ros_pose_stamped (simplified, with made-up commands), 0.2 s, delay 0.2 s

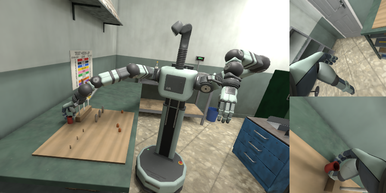R 636 -463 44, 0 0 -100, 24 -97 0, 27, tips 13 19 105, 20 59 105, 5 58 106, -8 34 55. L 505 267 242, 0 0 -100, -100 0 0, 81, tips 13 10 103, 18 -89 104, 3 -89 105, -11 -90 102. Base. Camera 1077 158 455, -87 -35 -34, -41 91 11
right_pose: {position: {x: 0.6362, y: -0.4634, z: 0.0441}, orientation: {x: -0.993, y: -0.122, z: 0.000, w: 0.000}}
right_gripper: {position: 0.0273}
right_thumb: {thumb_x: 0.0126, thumb_y: 0.0186, thumb_z: 0.1049}
right_index: {index_x: 0.0197, index_y: 0.0585, index_z: 0.1054}
right_middle: {middle_x: 0.0055, middle_y: 0.0585, middle_z: 0.1055}
right_ring: {ring_x: -0.0082, ring_y: 0.0338, ring_z: 0.0551}
left_pose: {position: {x: 0.5047, y: 0.2670, z: 0.2420}, orientation: {x: 0.707, y: -0.707, z: 0.000, w: 0.001}}
left_gripper: {position: 0.0806}
left_thumb: {thumb_x: 0.0126, thumb_y: 0.0103, thumb_z: 0.1033}
left_index: {index_x: 0.0177, index_y: -0.0890, index_z: 0.1043}
left_middle: {middle_x: 0.0034, middle_y: -0.0895, middle_z: 0.1053}
left_ring: {ring_x: -0.0106, ring_y: -0.0901, ring_z: 0.1021}
base: {forward: 0.0000, left: 0.0000, turn_left: 0.000}

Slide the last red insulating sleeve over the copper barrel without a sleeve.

right_pose: {position: {x: 0.6361, y: -0.4632, z: 0.0414}, orientation: {x: -0.992, y: -0.122, z: -0.001, w: 0.000}}
right_gripper: {position: 0.0080}
right_thumb: {thumb_x: 0.0131, thumb_y: 0.0254, thumb_z: 0.1036}
right_index: {index_x: 0.0198, index_y: 0.0550, index_z: 0.1051}
right_middle: {middle_x: 0.0055, middle_y: 0.0540, middle_z: 0.1044}
right_ring: {ring_x: -0.0082, ring_y: 0.0338, ring_z: 0.0552}
left_pose: {position: {x: 0.5045, y: 0.2670, z: 0.2421}, orientation: {x: 0.707, y: -0.707, z: -0.001, w: 0.001}}
base: {forward: -0.0002, left: -0.0001, turn_left: 0.000}
